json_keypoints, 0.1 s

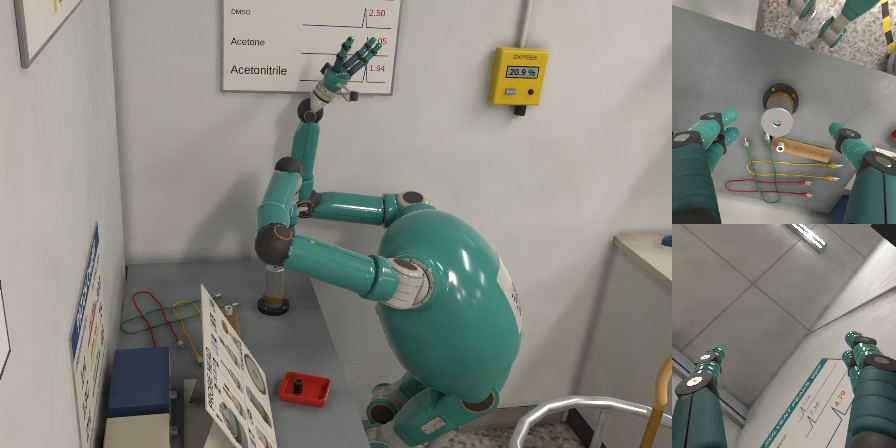R 272 -92 1555, -54 4 84, -33 -93 -17, 126, tips 0 -75 146, 12 74 147, -12 74 147. L 417 58 1008, 1 -2 -100, -57 82 -2, 99, tips 0 58 146, 12 -57 147, -12 -58 147. Base. Camera 50 1701 1872, 13 -90 -42, -98 -17 8
{"right": {"points": [337.2, -96.3, 1454.5, 296.5, -23.9, 1567.8, 248.4, -159.6, 1543.1], "thumb": [0.0, -74.9, 145.6], "index": [11.5, 73.7, 146.7], "middle": [-11.5, 73.7, 146.7]}, "left": {"points": [416.2, 60.0, 1127.9, 383.2, 106.6, 1006.7, 451.0, 8.8, 1009.1], "thumb": [0.0, 58.4, 145.8], "index": [11.5, -57.5, 146.9], "middle": [-11.5, -58.1, 146.6]}, "base": [0.0, 0.0, 0.000]}

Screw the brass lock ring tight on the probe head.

{"right": {"points": [337.3, -96.3, 1454.7, 296.6, -23.8, 1567.9, 248.4, -159.5, 1543.2], "index": [11.5, 73.6, 146.8], "middle": [-11.5, 73.6, 146.8]}, "left": {"points": [396.1, 56.5, 1148.8, 349.5, 91.6, 1028.1, 444.0, 18.5, 1029.5], "thumb": [0.0, 58.4, 145.7], "index": [11.5, -58.0, 146.8], "middle": [-11.5, -58.4, 146.9]}}
